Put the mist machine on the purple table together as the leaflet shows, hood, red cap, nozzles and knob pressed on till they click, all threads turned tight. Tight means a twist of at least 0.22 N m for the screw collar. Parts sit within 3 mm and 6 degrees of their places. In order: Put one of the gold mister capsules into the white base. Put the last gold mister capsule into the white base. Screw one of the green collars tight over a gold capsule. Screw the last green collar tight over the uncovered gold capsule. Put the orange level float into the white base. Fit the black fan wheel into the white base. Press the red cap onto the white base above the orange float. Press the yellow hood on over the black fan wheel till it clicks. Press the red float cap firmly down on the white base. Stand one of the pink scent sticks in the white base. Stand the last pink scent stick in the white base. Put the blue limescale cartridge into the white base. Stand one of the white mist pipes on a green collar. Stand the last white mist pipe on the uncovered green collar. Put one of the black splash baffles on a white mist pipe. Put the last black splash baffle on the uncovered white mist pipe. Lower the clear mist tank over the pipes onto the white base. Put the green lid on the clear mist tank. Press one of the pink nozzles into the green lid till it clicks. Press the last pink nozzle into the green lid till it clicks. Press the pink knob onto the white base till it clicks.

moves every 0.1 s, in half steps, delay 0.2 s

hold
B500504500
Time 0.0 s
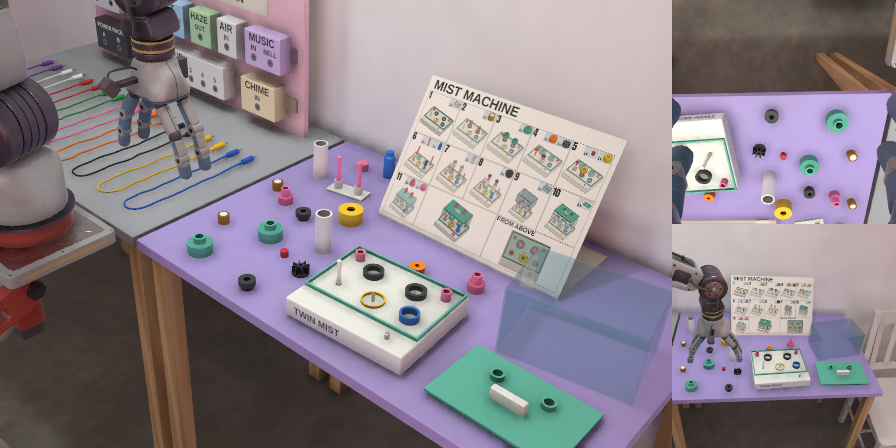C532 R444642528501600500426500567126t518426647i518574647m482574647r482426647e365543567

B500511500
B500517500
B500513500
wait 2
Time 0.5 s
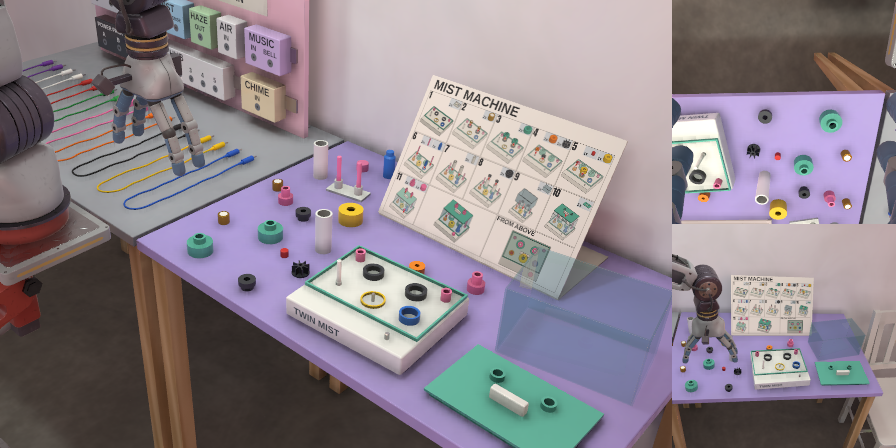C532 R441642531501600500426500567126t518426647i518574647m482574647r482426647e363543569

hold
hold
hold
R506520524500512500500t500502500i500498500m500498500r500502500
R513544547500524500500t500506500i500494500m500494500r500506500
R518564567500532500500t500509500i500491500m500491500r500509500
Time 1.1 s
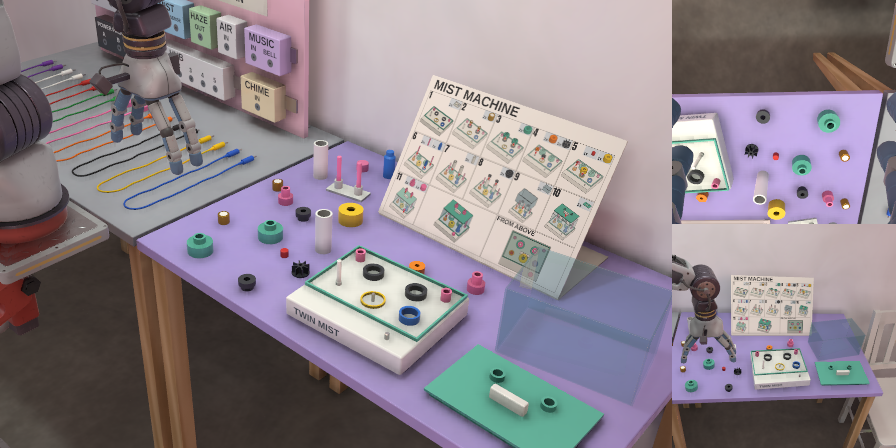C532 R441642532501600500426500567126t518426647i518574647m482574647r482426647e362543570

R521570575500538500500t500510500i500490500m500490500r500510500
R521574581500540500500t500509500i500490500m500490500r500510500
R521574583500540500500t500507500i500490500m500490500r500510500
R521574581502540498500t500506500i500489500m500489500r500511500
R523576581502542498500t500505500i500489500m500489500r500511500
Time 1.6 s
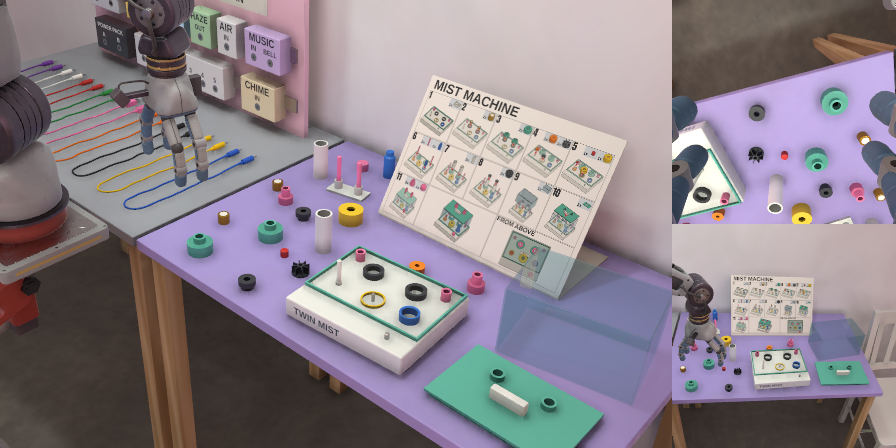C532 R445657548500600499447500585107t518438647i518561647m482561647r482439647e368543567

R523576581502542498500t500506500i500489500m500489500r500511500
R523576583500540500500t500507500i500489500m500489500r500511500
R521574581502540500500t500508500i500489500m500489500r500511500
R523576581502542500500t500508500i500489500m500489500r500511500
R521574581502542498500t500509500i500488500m500488500r500512500
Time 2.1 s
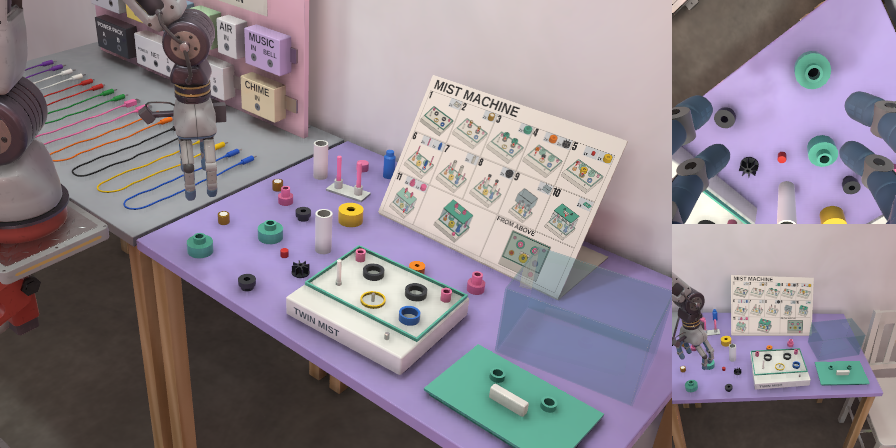C532 R450676568500600499480501598081t518448647i518545647m482545647r482455647e386544568

R523576583500540498500t500509500i500488500m500488500r500512500
R523574581502540498500t500509500i500493500m500493500r500507500
R523572579502540500500t500509500i500495500m500495500r500505500
R518560565502534500500t500510500i500496500m500496500r500504500
R515546551502524500500
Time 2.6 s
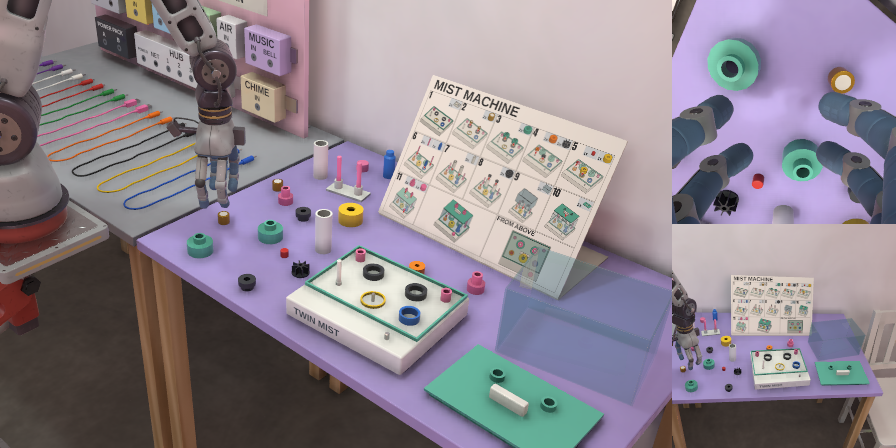C532 R456695589500600499516501599052t518462647i518529647m482529647r482471647e409551578

R508524528502514498500t500508498i500486496m500486496r500514496
Rt500502500i500499500m500499500r500501500
R500500500t500501500i500500499m500500499r500500499
Rt500501500i500506501m500506501r500494501
Rt500502500
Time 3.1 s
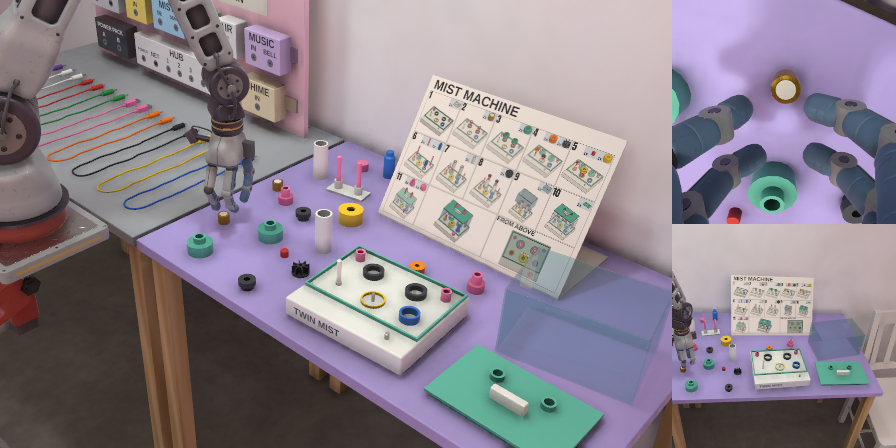C532 R459705600500600500534500594030t518474646i518519645m482519645r482481645e419558586

R500510500
R500528502500500502500
R500542502t500502500i500497500m500497500r500503500
R502544502t500506500i500494500m500494500r500506500
R500532500t500509500i500490500m500490500r500510500
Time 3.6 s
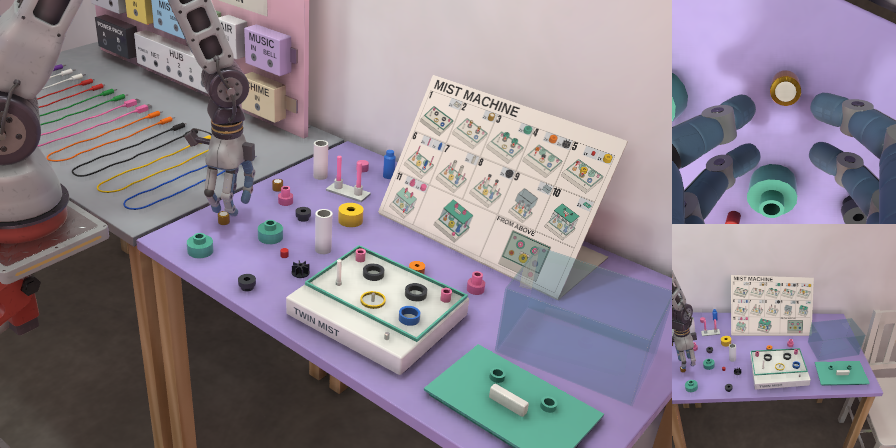C532 R459707600500600500534500594034t518475647i518525646m482525646r482475646e421559586

R500516500t500511500i500489500m500489500r500511500
Rt500503499i500496499m500496499r500503499
Rt500505497i500491496m500493497r500507497
Rt500509495i500485493m500490494r500511494
Rt500511496i500485494m500489495r500511495
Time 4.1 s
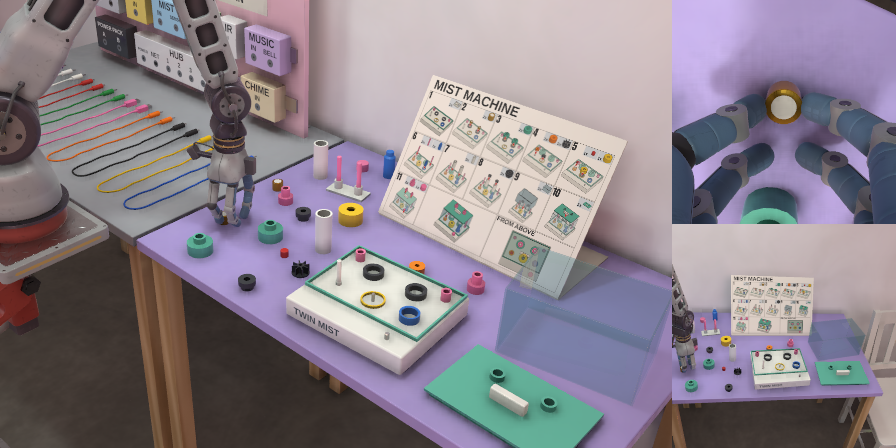C532 R459714600499600500534500594020t518483647i518518647m482515646r482485646e427563588

Rt500512496i500485495m500491497r500509497
R500496500m500495499r500504499
R502472500m500496499
R508446495i500484494
R525424480
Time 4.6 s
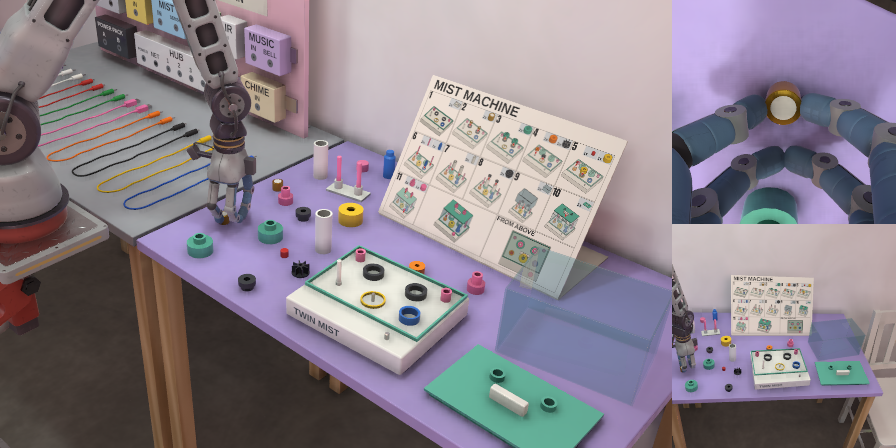C532 R459713600500600500534500594018t518483646i518518646m482506642r482494642e427563588

R546422465
R569440447
R584468436498502500500
R589488428
R591494428500502500500
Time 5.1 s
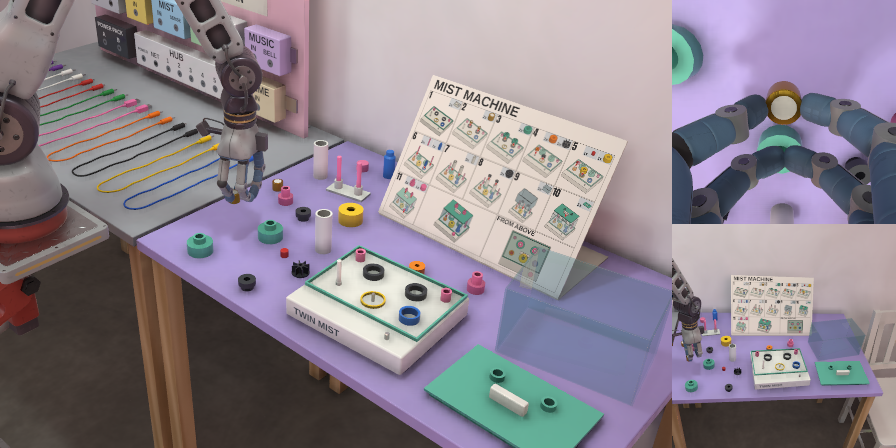C532 R468697594500600501534500594018t518483646i518518646m482506642r482493642e417556580

R591496428500502500500
R593496428
R591496428498502500500
R591496428
R592496430500504498500
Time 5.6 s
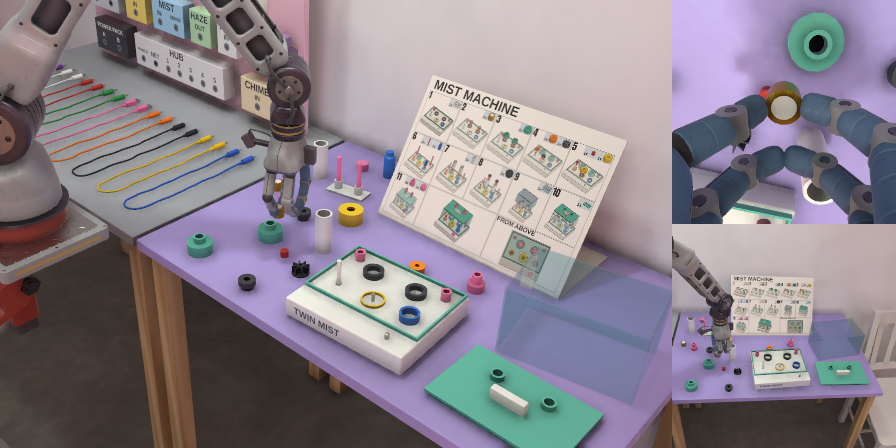C532 R491695576499600500536500593018t518483646i518518646m482506642r482493642e428562571

R593496428
R593496428
R591496428498502500500
R591496428
R591498428500502498500
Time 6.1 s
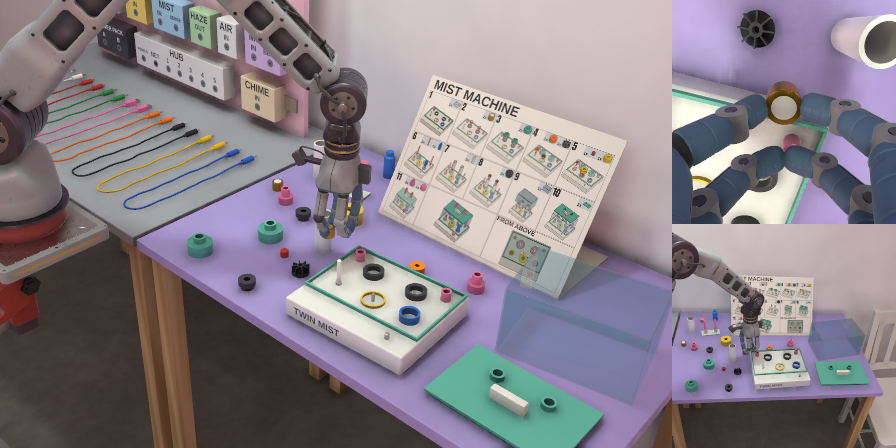C532 R514694557499600500538500593018t518483646i518518646m482506642r482493642e441572562

R591498428500502498500
R593498428
R594500430500502500500
R586506432500504498500
R561524452
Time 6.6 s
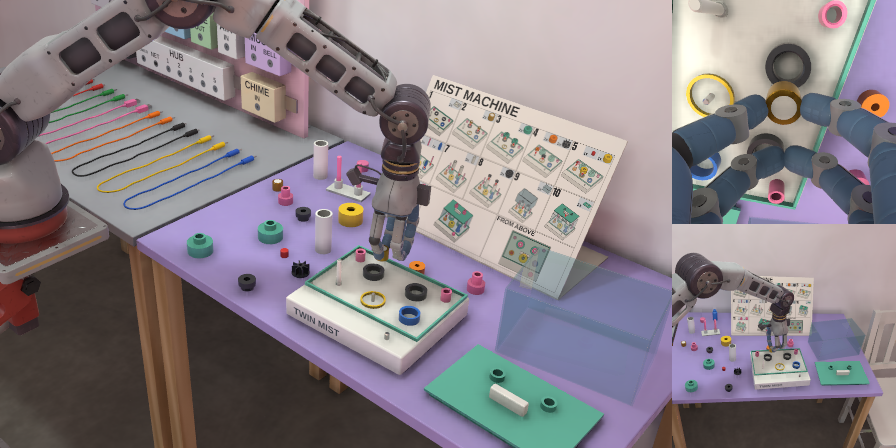C532 R538693539499600500539500592018t518483646i518518646m482506642r482493642e454589553

R534536474
R513530491
hold
R500500500
hold
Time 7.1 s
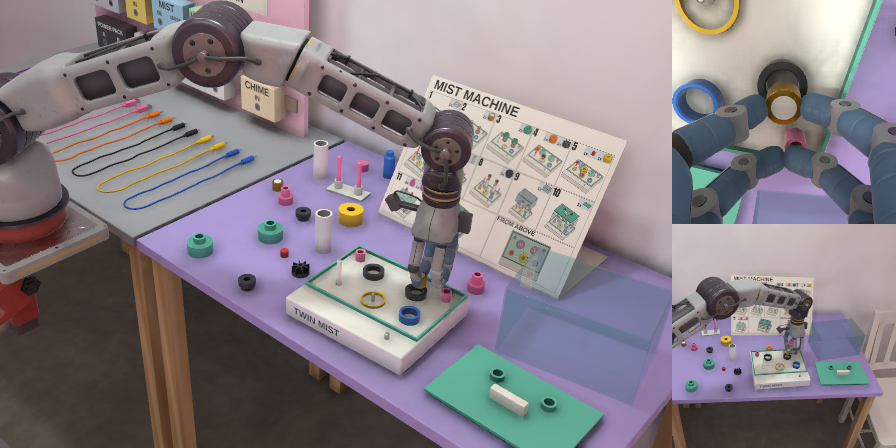C532 R551698529499600500541500591018t518483646i518518646m482506642r482493642e463607547

hold
R498502500
R496506502
R494508502
R494508502
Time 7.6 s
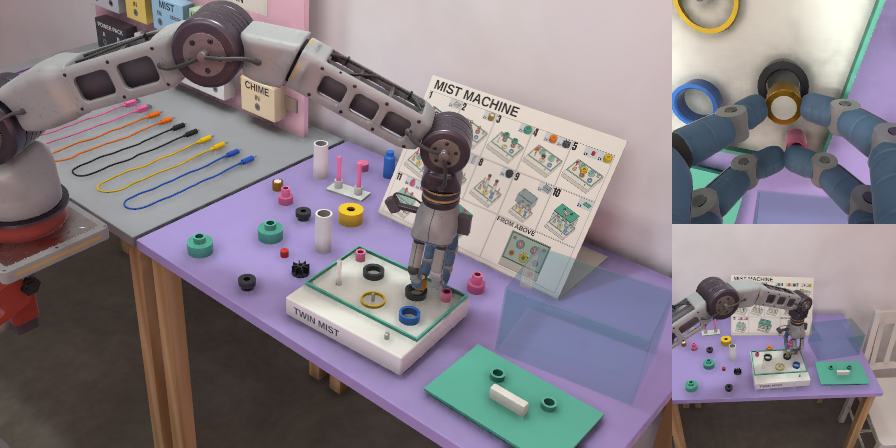C532 R551699529500600500541500591018t518483646i518518646m482506642r482493642e463607547

R496510502
R498512502
R500512500
R500510500
R500506500
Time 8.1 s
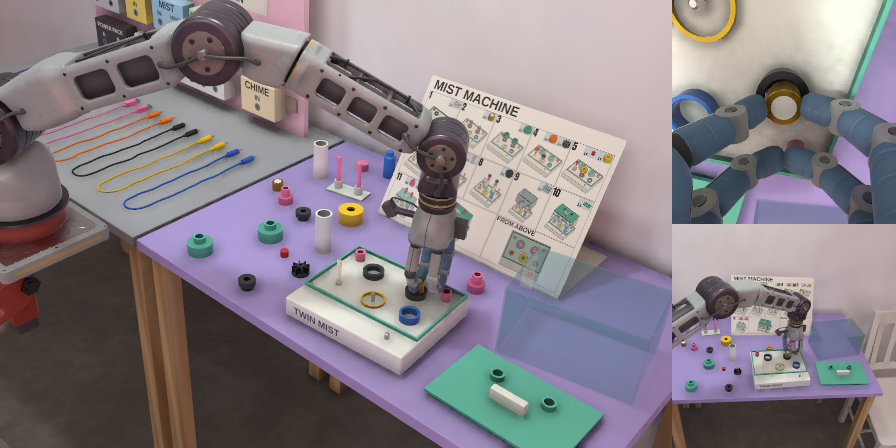C532 R550701529500600500541500591018t518483646i518518646m482506642r482493642e463606547

hold
hold
R500502500t500507498i500488496m500497499r500503499
Rt500502499i500496499m500499500r500501500
Rt500499500i500501500m500501500r500499500
R502502500
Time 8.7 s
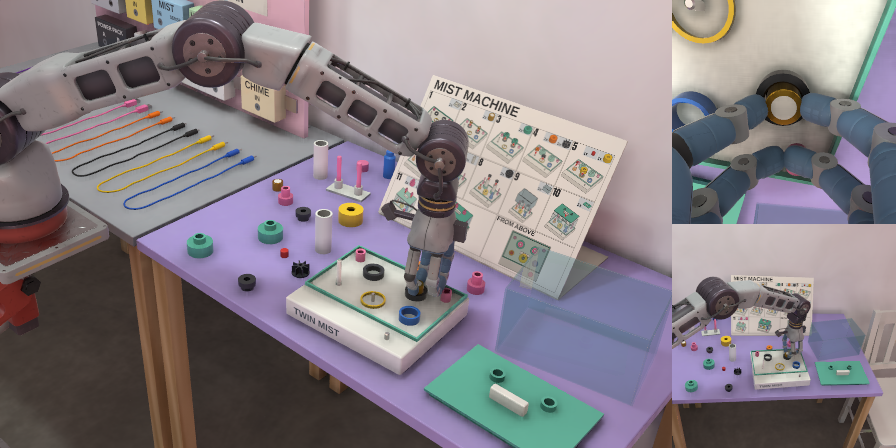C532 R550703529500600500541500591019t518483646i518518646m482506642r482493642e463607547

Ri500501500m500502500r500499500
Rt500499500i500501500r500499500
Rt500497500i500503500m500505501r500497500
Rt500495500i500505500m500513503r500491502
Ri500504500m500519505r500489503
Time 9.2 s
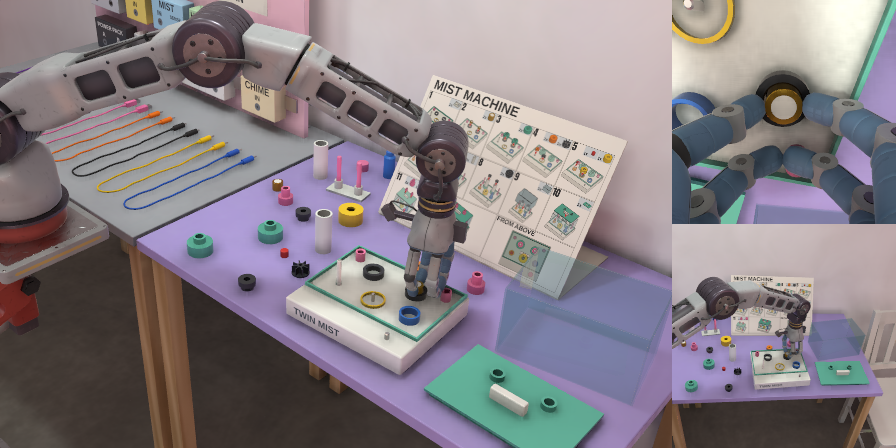C532 R550703529500600500541500591023t518481646i518520647m482506642r482491643e463607547

Rt500498500i500501500m500522506r500490503
R500488506500498500500t500499500i500501500m500522505r500493502
R493466518t500499500i500501500m500512502r500494501
R483458545500494500500m500501500
R469478580500490500500t500499500i500501500m500495499
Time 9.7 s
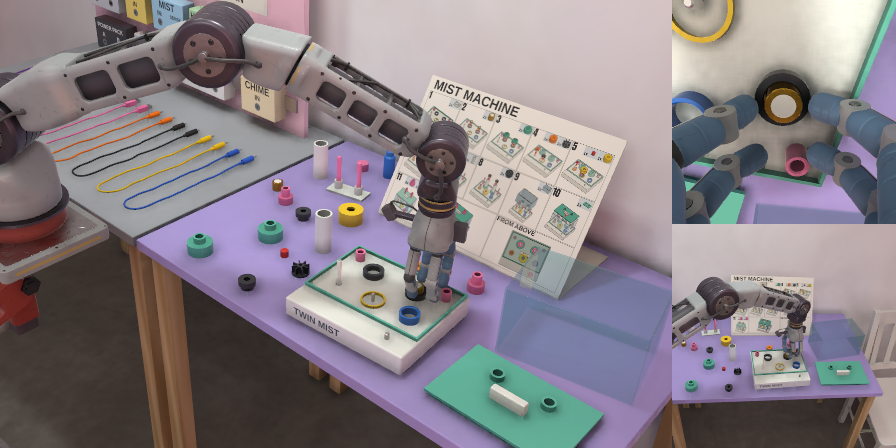C532 R550702530500600500540500591031t518476647i518524647m482527647r482480646e463607547

R461500603500486502500
R459506611500484502500r500499500
R459508611500484500500
R457506611500486500500
R455506609500486500500
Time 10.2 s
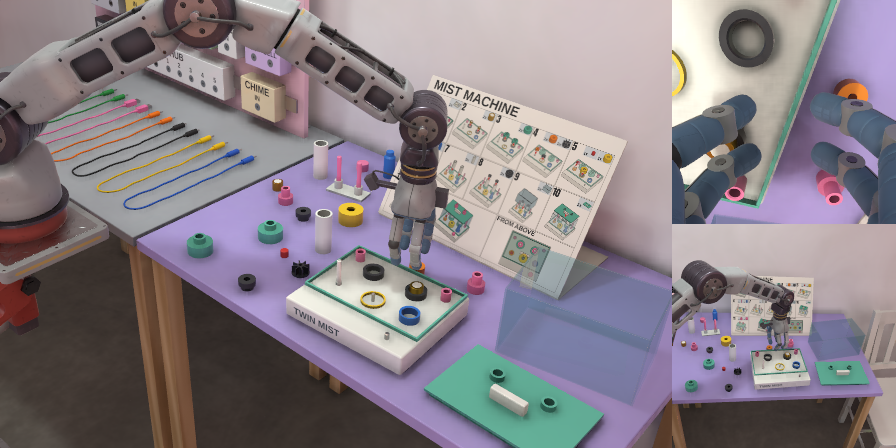C532 R542698549499600500532500595034t518475647i518525647m482526646r482476646e458594558

R455506607500486500500
R451506605500484500500
R447508606500484502500
R443506604500486502500
R441506602502486500500
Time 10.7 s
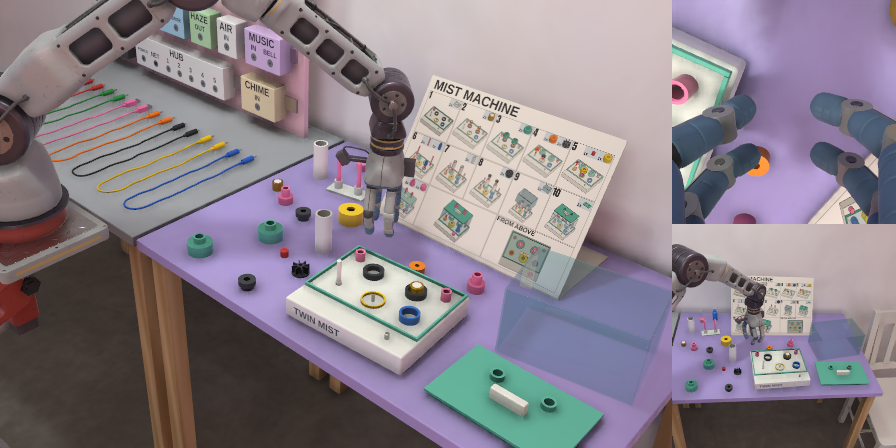C532 R531700577500600499519501598034t518475647i518525647m482526646r482475646e452585572

R436506598502486500500
R434508597500484500500
R430506595500484500500
R426506591500486502500
R424506589502486502500
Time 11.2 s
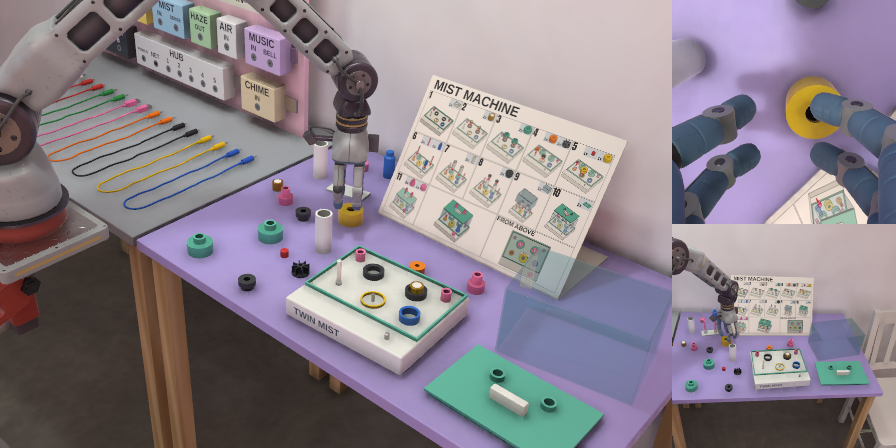C532 R515701602500600499506501600034t518475647i518525647m482526646r482475646e445578586

R426508589502486500500
R424506589500486500500
R424506589500486500500
R435510578500486500500
R452522557500490502500
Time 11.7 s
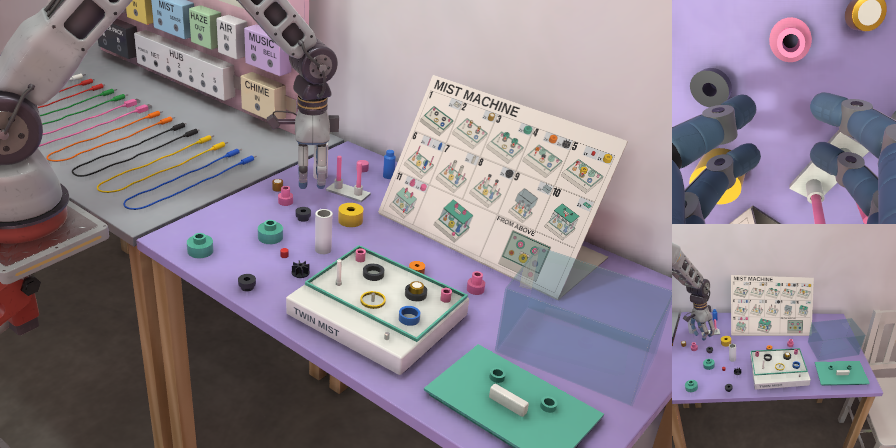C532 R496703625500600499494501600034t518475647i518525647m482526646r482475646e436573598

R472524532
R487514513502498502500
hold
hold
hold
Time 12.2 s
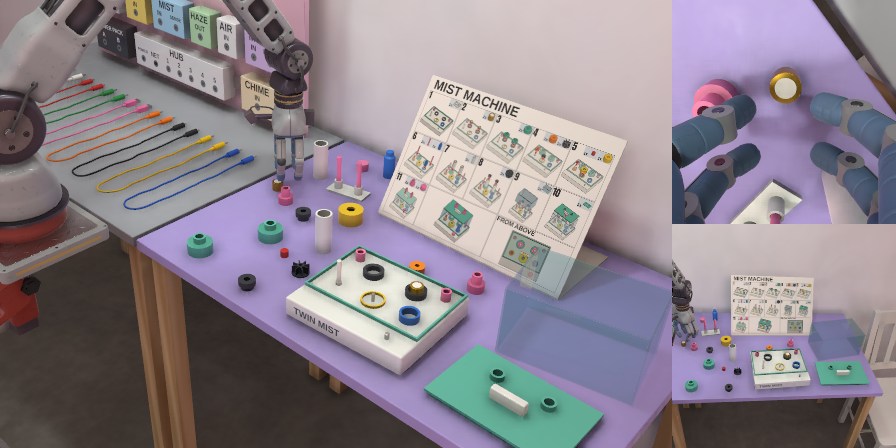C532 R485707638500600499487501599034t518475647i518525647m482526646r482475646e432574606

R498514500
R494528500t500502500i500498500m500499500r500501500
R494534500500500498500t500505500i500495500m500495500r500505500
R498528500t500508500i500491500m500492500r500508500
R500518500t500510500i500489500m500490500r500511500
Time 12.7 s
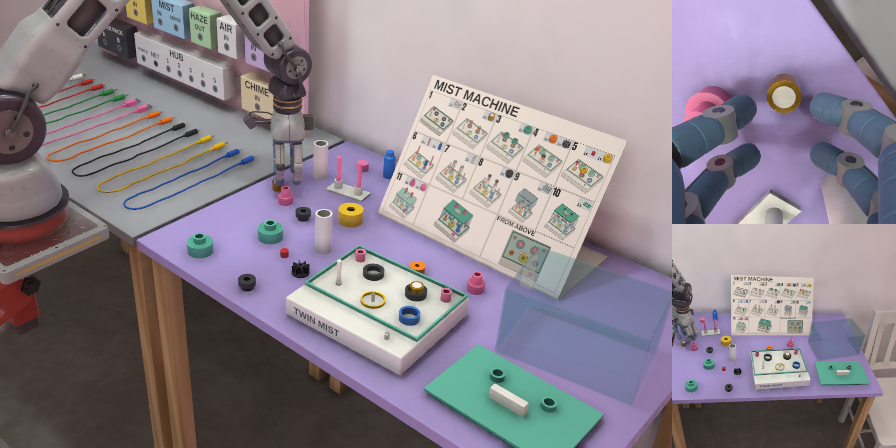C532 R484711638499600500486500599032t518476647i518524647m482525646r482475646e433575607

Rt500505500i500495500m500490500r500505500
Rt500499500i500500499m500496500r500505500
Rt500502499i500497499r500501500
Rt500507498i500490497m500496498r500506498
Rt500512496i500484495m500489495r500512495
Rt500514494i500480492m500485493r500515493
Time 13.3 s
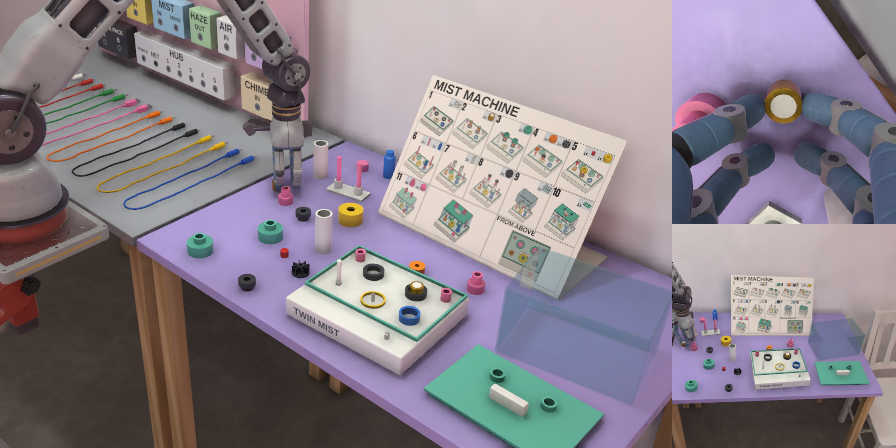C532 R484714638500600500486500599021t518481647i518519647m482514646r482486647e434577608

R500486500t500514495m500489496r500511495
R502460498
R517440481
R537436455
R558450432
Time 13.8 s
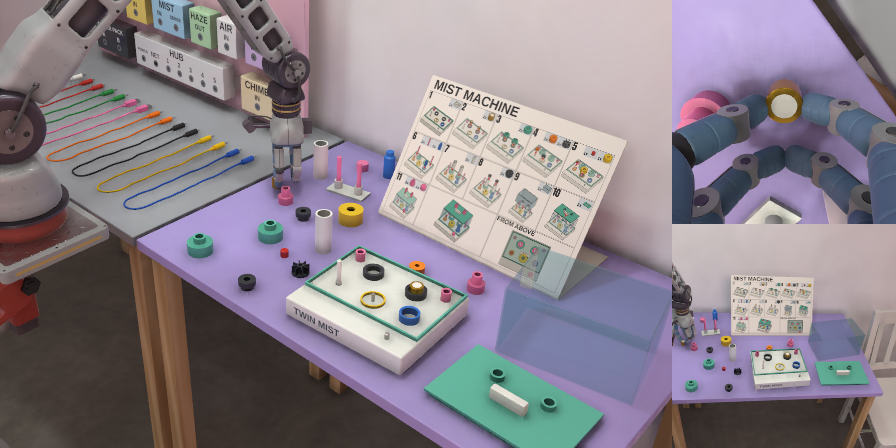C532 R484710638500600500486500599018t518484647i518518647m482506643r482494643e433575607

R567470419
R572488413
R572492411
R570492409
R566490405500500500500
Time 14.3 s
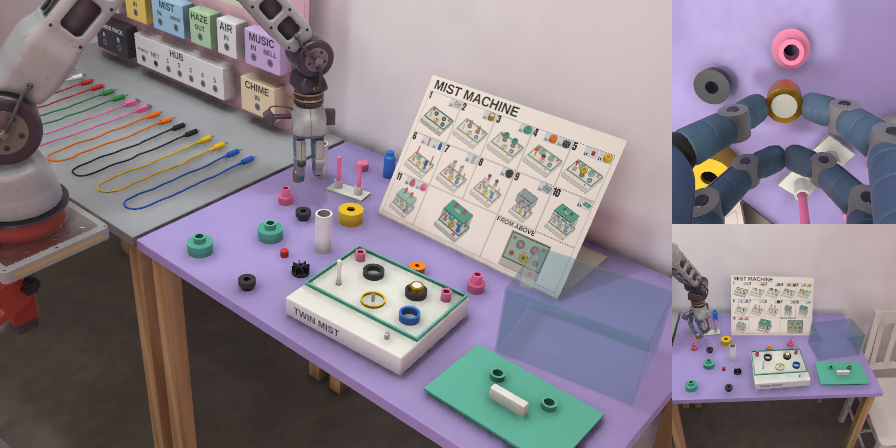C532 R498700622500600500486500599018t518484647i518518647m482506643r482494643e435572595

R564490404
R560490402
R553492398
R547492395
R543490393
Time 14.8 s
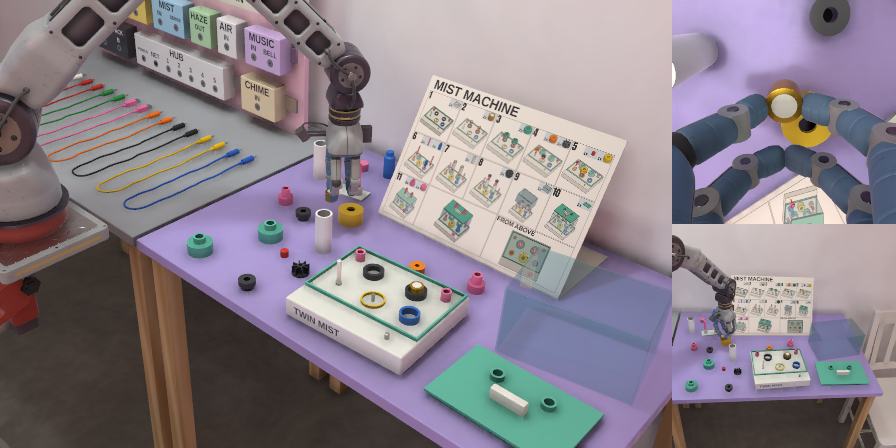C532 R515697598500600500486500599018t518484647i518518647m482506643r482494643e443576582

R539492393
R535492391
R531490390
R531492390
R529498392
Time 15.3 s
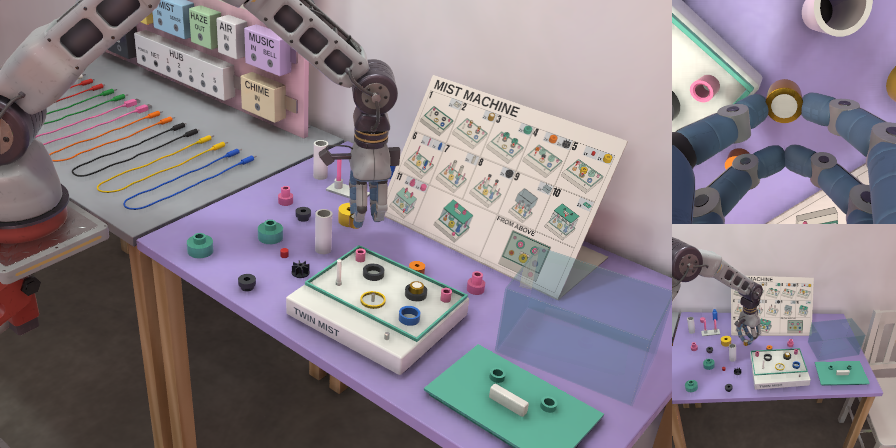C532 R526695571500600500486500599018t518484647i518518647m482506643r482494643e448579569

R524512410
R514528443
R506534476
R503520492
hold
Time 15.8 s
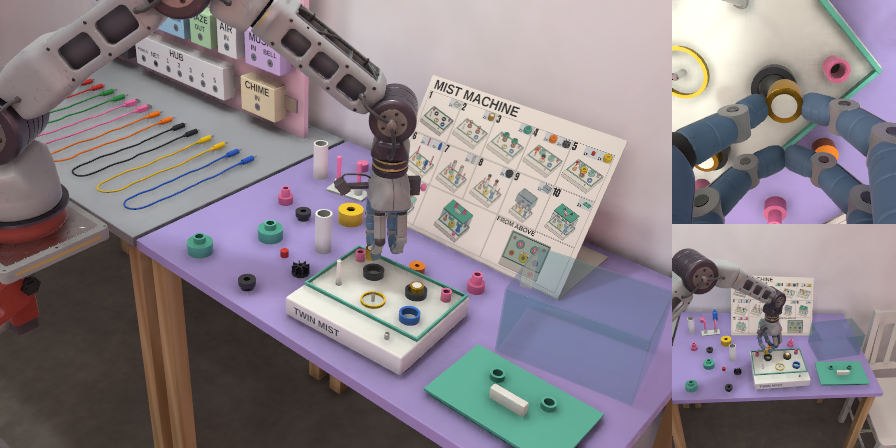C532 R532697547500600500486500599018t518484647i518518647m482506643r482494643e452585557

R500500500
hold
hold
R502504500500498500500
R502508500
R502510500
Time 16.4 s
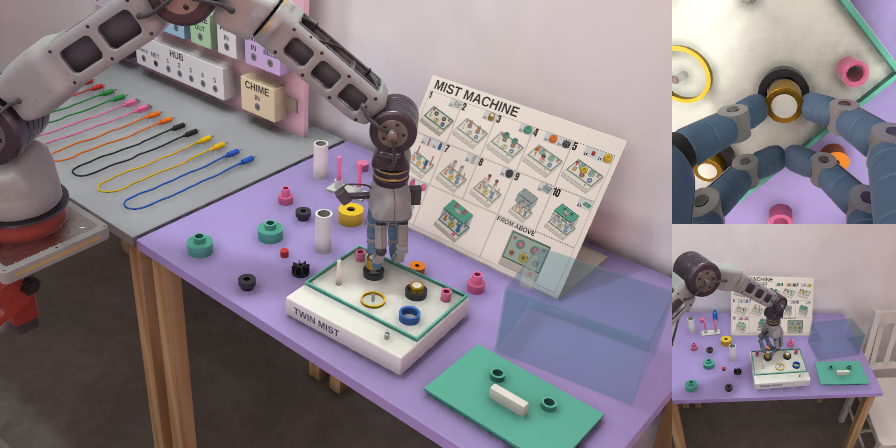C532 R532699546500600500486500599018t518484647i518518647m482506643r482494643e453587556

R500510500
R500512502
R500512500
R500508500
hold
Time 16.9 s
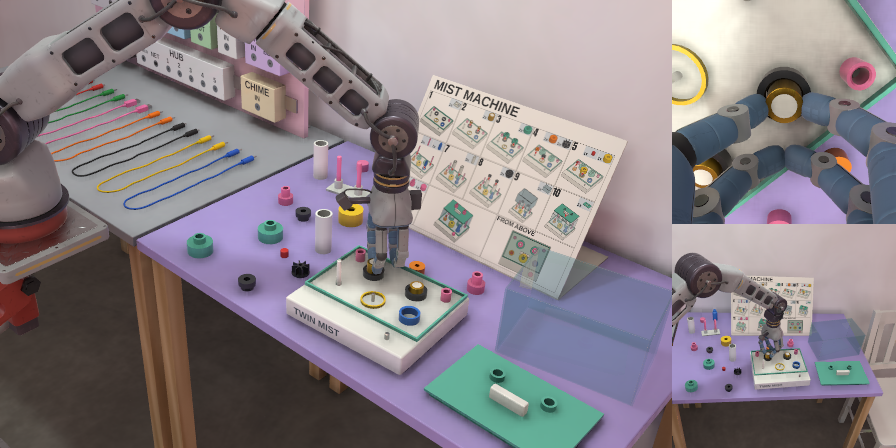C532 R533702546500600500485500599018t518484647i518518647m482506643r482494643e454588556

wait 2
Rt500507498i500490497m500497499r500503499
R500502500t500499500i500499500m500499500r500501500
Ri500501500m500501500r500499500
hold
Rt500500499i500502500m500501499r500499499
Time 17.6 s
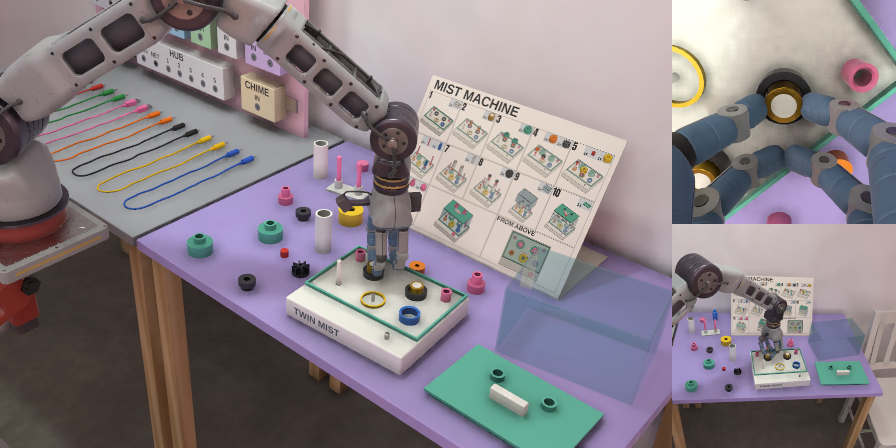C532 R533703546500600500485500599019t518483647i518518647m482506644r482494643e454588556

Ri500502500m500501499
Rt500496499i500506500m500505500r500495500
R498494502t500498499i500504500m500506501r500494501
R494468504t500496500i500508500m500510502r500490502
R485442513t500495500i500508500m500513503r500487503
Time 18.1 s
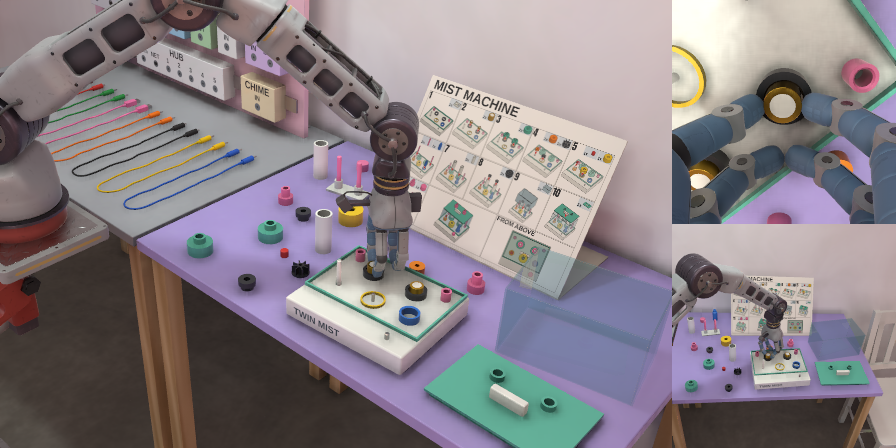C532 R533703546500600500485500599023t518480647i518519646m482509643r482491643e454589556

R460444535t500492500i500509500m500515502r500485502
R432464557500498500500t500490500i500509500m500515502r500485502
R414482570m500512501r500489501
R411488572i500503500
R411492574r500496500
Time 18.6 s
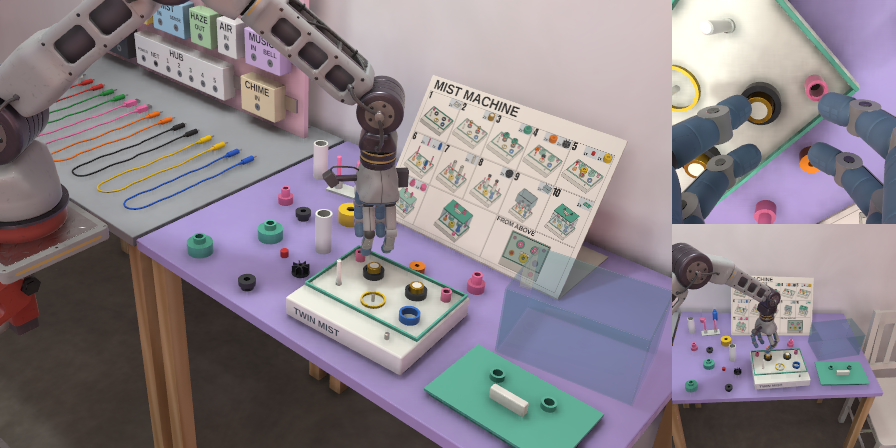C532 R525693552501600500485500599044t518471646i518531647m482526646r482474646e446578560

R411492572500498502500
R413492572
R413492572
R413494572
R414504570500498502500
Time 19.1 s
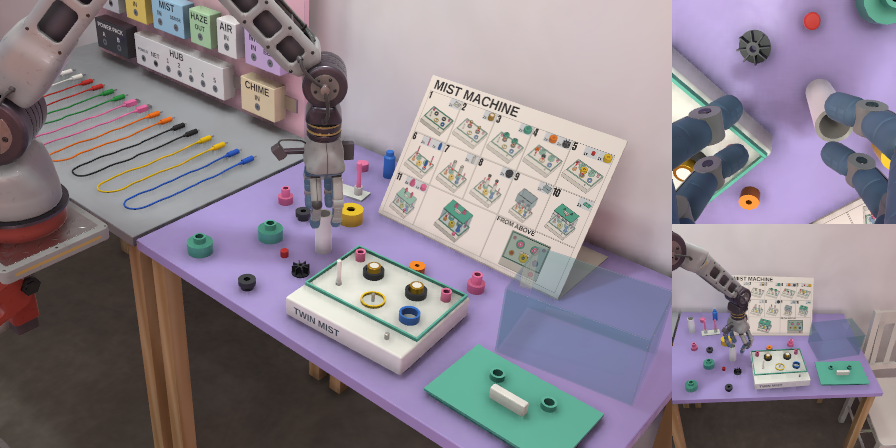C532 R502691571501600499484501599051t518467646i518534647m482533647r482466647e432565569

R424530563
R437556552
R460568531502500502500
R481558513
R496536502
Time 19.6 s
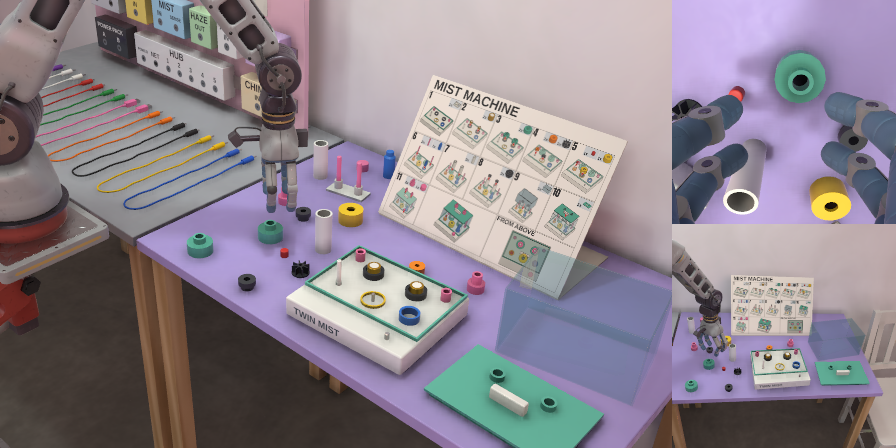C532 R483696587500600499483501599051t518467646i518534647m482534647r482466646e424560577

hold
hold
R500498500
hold
R500504500
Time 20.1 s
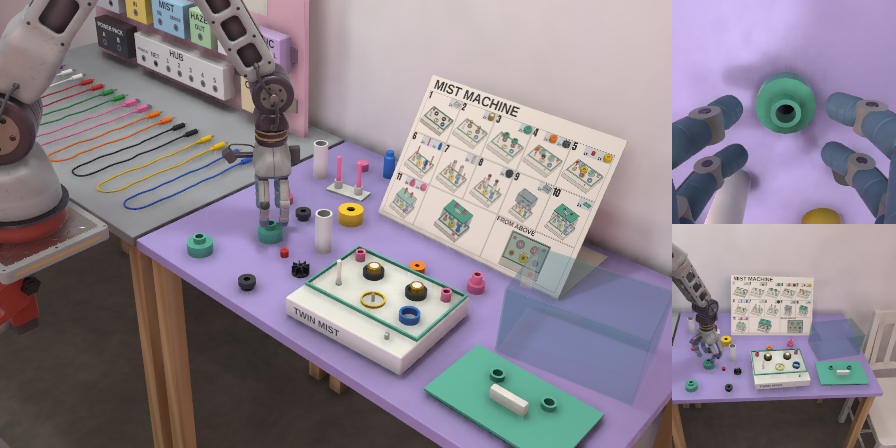C532 R480704589500600500483500599051t518467646i518534647m482534647r482466646e429563579

R498524502
R496544502t500502500i500498500m500498500r500502500
R496552502t500505500i500495500m500494500r500505500
R498544500t500509500i500491500m500491500r500509500
R498526500t500507500i500493500m500493500r500507500
Rt500508498i500488497m500488497r500512497
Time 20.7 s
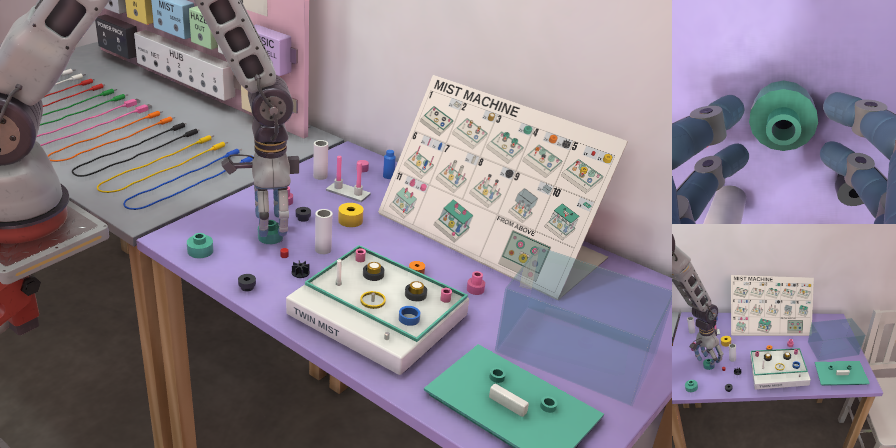C532 R480711589500600500483500599048t518468646i518532647m482532647r482468647e433566580

R500500500t500501500i500499500m500499500r500501500
Rt500502500i500498500m500498500r500502500
Rt500513496i500483495m500483495r500517495
Rt500523491i500467486m500467486r500532486
Rt500528487i500461480m500461480r500538481
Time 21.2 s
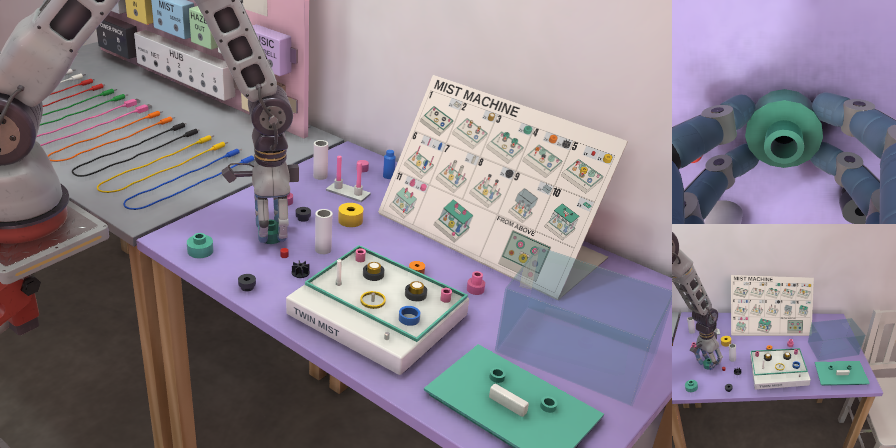C532 R480714589500600500483500599033t518476646i518525646m482524646r482476646e436568580

R500482500i500462481
R502456498t499526489i500463482m500464482r500536482
R511426489t499525489i500464482
R527406478r500535483
R546408461500490500500
R563428446500474500500
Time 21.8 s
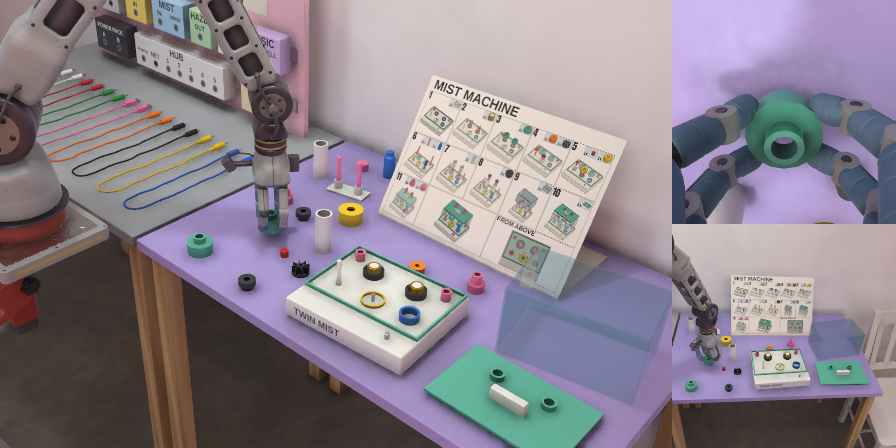C532 R480706589500600500483500599030t519478645i518523646m482522646r482478645e430564579

R578456433500462500500
R585476426500460500500
R589490422500460500500
R589494422498460500500
R589496422498458500500
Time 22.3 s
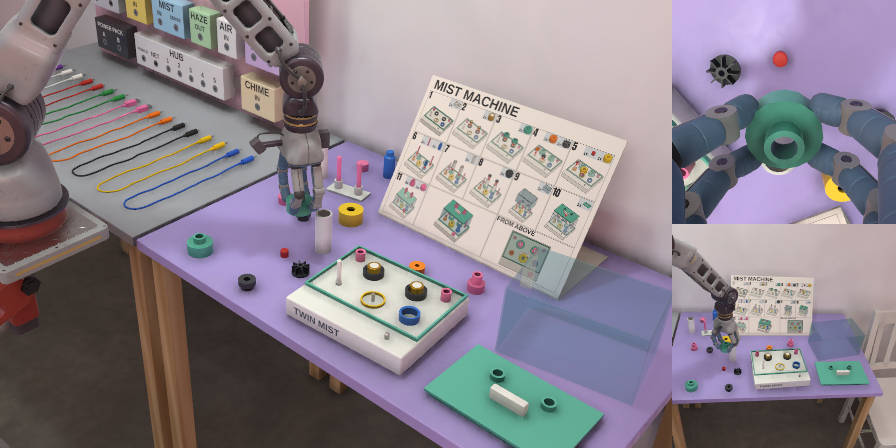C532 R496690575500600500462500592030t519478645i518523646m482522646r482478645e429562570

R589496422500458498500
R589496420500460498500
R589496422500460498500
R591498422500460500500
R589496422500460500500
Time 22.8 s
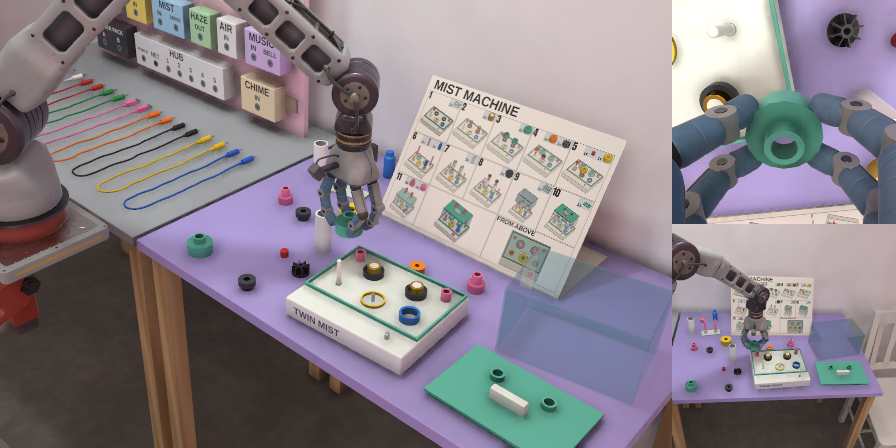C532 R519689555500600500432500573030t519478645i518523646m482522646r482478645e441573561

R587506424500462498500
R581522428500464498500
R563542446500474498500
R534550470
R513540489
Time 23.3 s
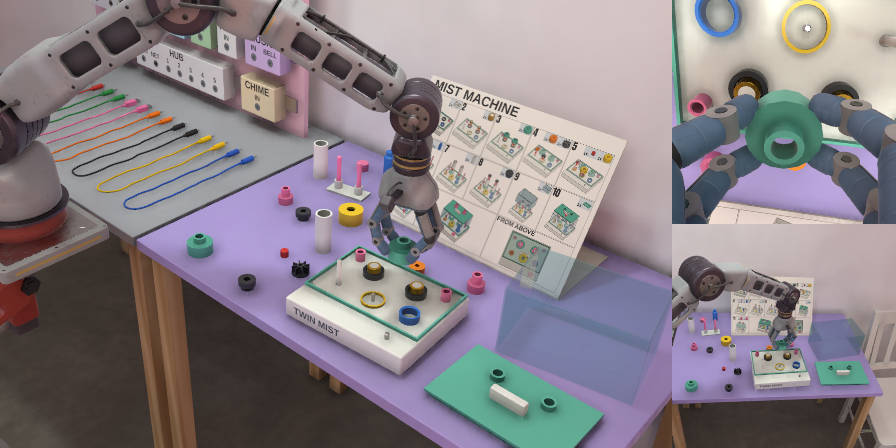C532 R541690535500600500411499546030t519478645i518523646m482522646r482478645e455591551

R504522498
hold
hold
hold
R498500500498500500500
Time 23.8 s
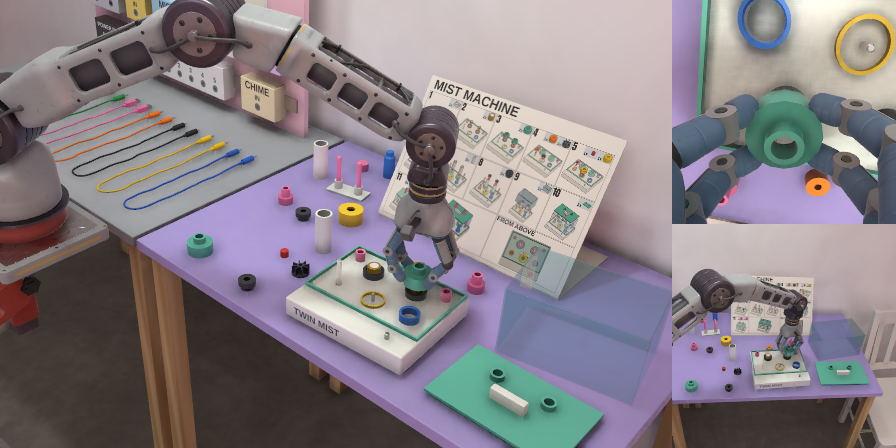C532 R546697531500600500409500541030t519478645i518523646m482522646r482478645e460600548

R498504500498500502500
R498508502498500502500
R500512500498500502500
R500510500
R500510500
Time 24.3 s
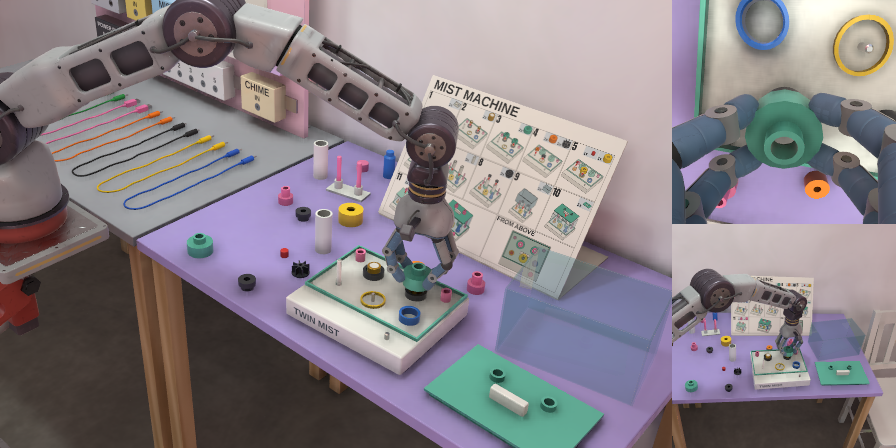C532 R545698531499600499409500541030t519478645i518523646m482522646r482478645e460600549

R500510500
R500510500
R500510500
hold
hold
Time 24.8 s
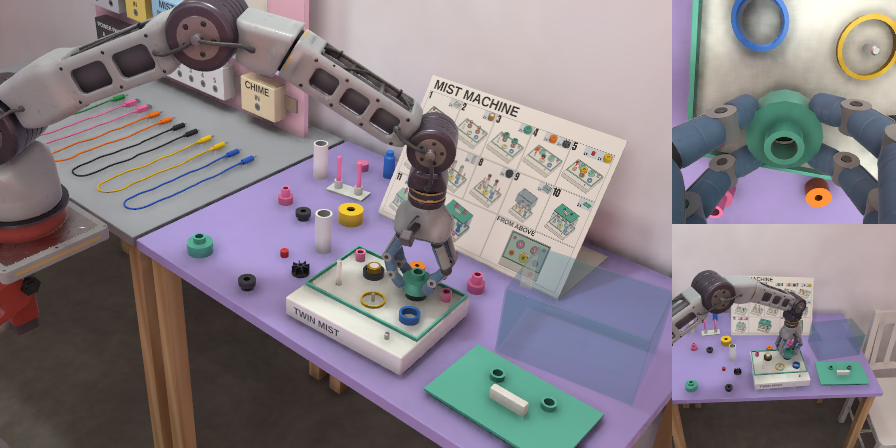C532 R546701532499600499409500541030t519478645i518523646m482522646r482478645e461601549

hold
R500500500500508500500
R500500500500550500500
R500502500500596500500
R498502500500622500500
